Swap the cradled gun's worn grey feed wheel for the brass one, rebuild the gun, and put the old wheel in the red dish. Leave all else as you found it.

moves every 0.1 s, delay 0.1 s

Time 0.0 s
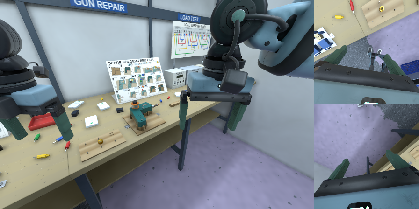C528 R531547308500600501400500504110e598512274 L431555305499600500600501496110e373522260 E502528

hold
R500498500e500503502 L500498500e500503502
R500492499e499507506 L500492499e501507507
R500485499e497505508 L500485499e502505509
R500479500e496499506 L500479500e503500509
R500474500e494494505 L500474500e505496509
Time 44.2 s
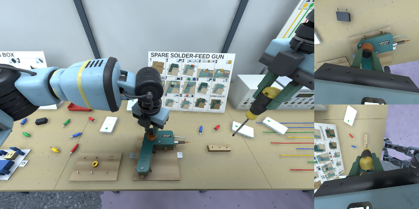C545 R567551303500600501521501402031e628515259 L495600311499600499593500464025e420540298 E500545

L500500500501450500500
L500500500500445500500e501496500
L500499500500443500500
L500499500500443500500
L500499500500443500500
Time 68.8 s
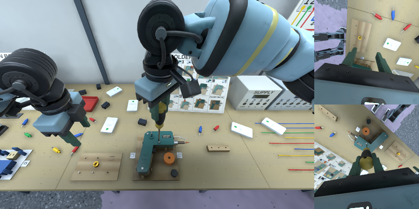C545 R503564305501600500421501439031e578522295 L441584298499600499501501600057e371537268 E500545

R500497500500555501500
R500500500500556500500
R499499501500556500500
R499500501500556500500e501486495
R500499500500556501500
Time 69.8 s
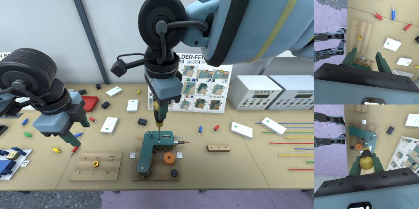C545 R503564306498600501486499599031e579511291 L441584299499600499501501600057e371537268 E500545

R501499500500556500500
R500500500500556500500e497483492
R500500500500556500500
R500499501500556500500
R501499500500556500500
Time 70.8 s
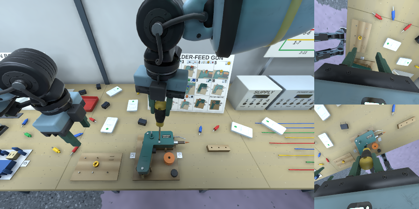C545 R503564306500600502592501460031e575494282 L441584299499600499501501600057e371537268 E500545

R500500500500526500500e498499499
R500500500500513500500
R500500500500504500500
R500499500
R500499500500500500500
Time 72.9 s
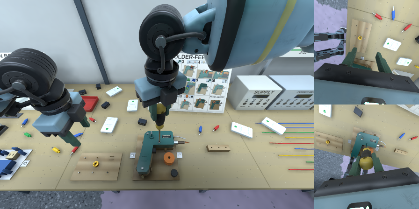C545 R503568306499600503576499565031e579510291 L441584299500600499501501600057e372537268 E500545

R500502499499444500500
R500502499499444500500e501513505
R501502499500444500500
R501502499500444499500e500508503
R500502499500446499500
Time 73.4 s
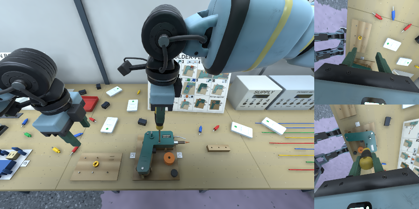C545 R503568306498600501490498599031e580516293 L441584299499600499501501600057e371537268 E500545

R500502500500448499500e497507503
R501502500500447499500
R501502500500445500500
R501502500500444500500
R500502500500444499500e496508503
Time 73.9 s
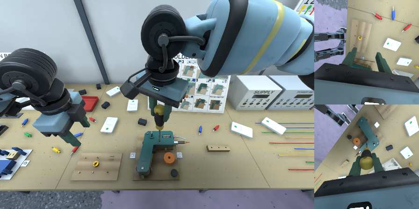C545 R503568306499600500406499533031e579522295 L441584299499600499501501600057e371537268 E500545

R500502500500445499500
R500502500500447500500
R501500500500458500500
R500498500500472501500
R500495500500493500500
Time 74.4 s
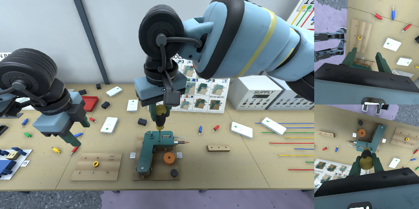C545 R503568305501600500412500452031e578526296 L441584299499600499501501600057e371537268 E500545

R500491500500515500500e499491498
R499491500500534500500e501485496
R500493500500547500500
R500496500500553500500
R500498501500555500500
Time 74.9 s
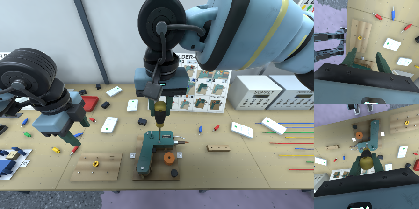C545 R503564305500600500401500516031e578520295 L441584299499600499501501600057e371537268 E500545

R499499501500555500500
R499500500500555500500e502486495
R500500500500556500500
R500499500501556500500
R500500500501554500500
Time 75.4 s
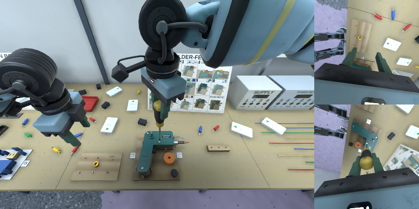C545 R503564306499600501466499594031e579514292 L441584299499600499501501600057e371537268 E500545

R500500500500552500500
R500499501500552500500
R500499501500554500500
R501500500500555500500
R501500500500555500500
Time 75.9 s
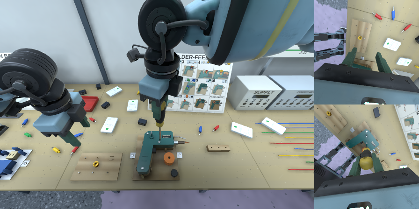C545 R503564306499600502562499578031e579508290 L441584299499600499501501600057e371537268 E500545

R500500500500556500500
R500499501501556500500e496483491
R501499501501556500500
R501499500500556500500
R500500499500556500500e494483490
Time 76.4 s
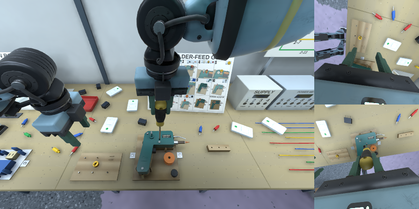C545 R503563306500600502599500483031e577500285 L441584299499600499501501600057e371537268 E500545

R500500500500556500500
R500499500500554500500e497491495
R500499500500552500500
R500500500500542500500
R500500500500528500500
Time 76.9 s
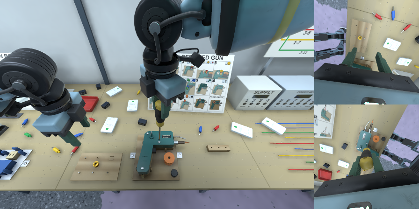C545 R503564306501600502542501409031e574493282 L441584299499600499501501600057e371537268 E500545

R500500499500515500500
hold
R501500500500501500500
hold
hold
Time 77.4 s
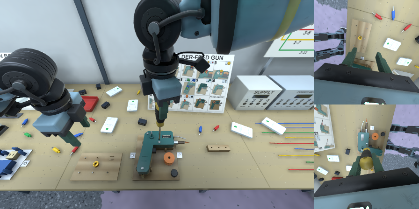C545 R503564306501600501529501404031e573492281 L441584299499600499501501600057e371537268 E500545

hold
R500501500
R500504500
R499507500
R499509500500499500500
R500508500500493500500
R500505500500484500500
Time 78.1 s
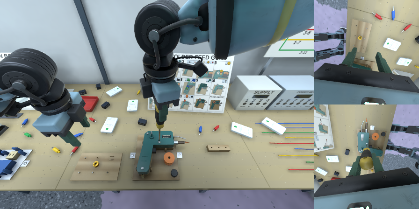C545 R503567306502600501531501405031e573494282 L441584299499600499501501600057e371537268 E500545

R500502500500470501500
R500501500500457501500
R500501500500449501500
R499501500499445500500
R499501500499443500500
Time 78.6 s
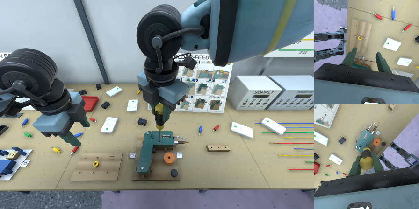C545 R503568306501600503586501449031e576501287 L441584299499600499501501600057e371537268 E500545

R499501500499443500500
R500501500499444500500e505515507
R500501500499444500500
R500501499499443500500
R500501499499443500500
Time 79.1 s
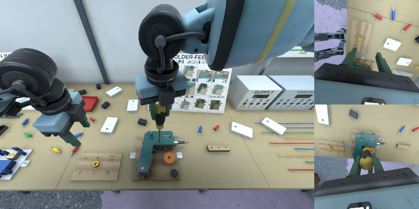C545 R503568306499600503585499552031e579510291 L441584299500600499501501600057e371537268 E500545

R500502500499443500500e502513505
R500502500500443500500
R500502499500444500500
R500502500500444500500
R500502500500443500500e500512504
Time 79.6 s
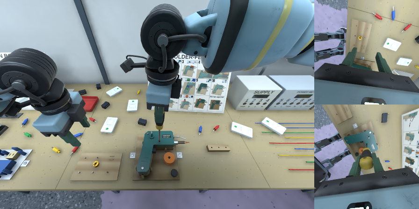C545 R503568306498600501494499600031e579518294 L441584299499600499501501600057e371537268 E500545

R500502500500443500500
R500502500500443499500
R500502500500443500500
R500502500500444500500e497509503
R500502500500444500500
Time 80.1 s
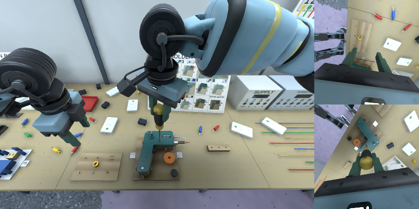C545 R503567306499600499409500542031e578523296 L441584299499600499501501600057e371537268 E500545

R500502500501443500500
R500502500500443501500
R500502500500444501500e499507502
R500501500500446501500
R499500500500456501500
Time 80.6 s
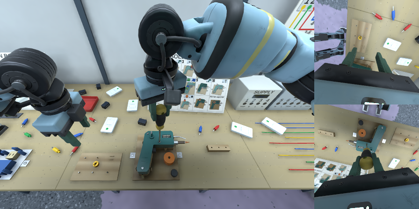C545 R503568306501600500420501440031e577528297 L441584299499600499501501600057e371537268 E500545

R499499500500469501500
R499495500500491501500
R499491500500512501500
R499491500500532500500
R500493500500546500500e502488497
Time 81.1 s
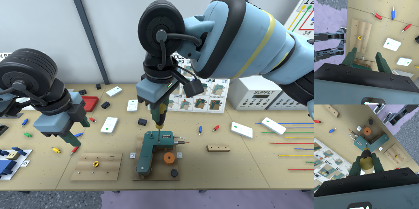C545 R503565306501600500433501425031e577527297 L441584299499600499501501600057e371537268 E500545

R500496500500553500500e502485496
R500498500500555500500
R499499500500556500500
R499498501500557500500
R500500501500557500500
